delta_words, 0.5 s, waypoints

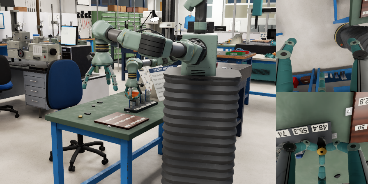R -35 515 2095, 0 100 0, -95 0 -31, 25, tips 0 -21 131, 17 9 131, -18 10 132. L -154 278 1395, 0 100 0, 22 0 97, 142, tips 0 82 147, 71 -41 147, -71 -41 147. Base. Camera 582, 0 22 98, 100 -1 0

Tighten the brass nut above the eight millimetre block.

R up 2 away 1 ccw 29 open 4t500498501i502502501m499501500 L right 0 B500500500
